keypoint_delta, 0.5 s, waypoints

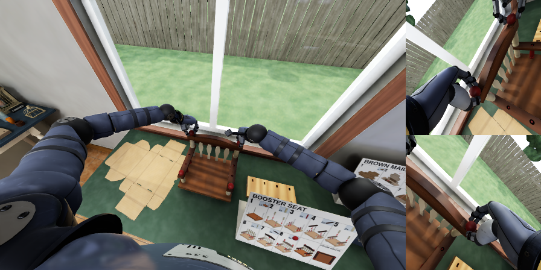R 196 582 446, 0 100 1, 9 -1 100, 24, tips 14 28 124, 23 66 125, 6 66 125, -10 42 56, -22 42 51. L -66 583 519, 0 100 0, -77 0 -64, 25, tips 15 -27 124, 23 -66 125, 7 -67 126, -10 -40 66, -21 -39 60. Base. Head 14 49. Camera 878, 0 76 65, 100 0 0

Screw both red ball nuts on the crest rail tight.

R501500502484500521516500474t502508498i500497499m500497499r499501500l501499500 L500499501505500529496500471t500498500i500503499m499504499r500500500l500500499 E500500
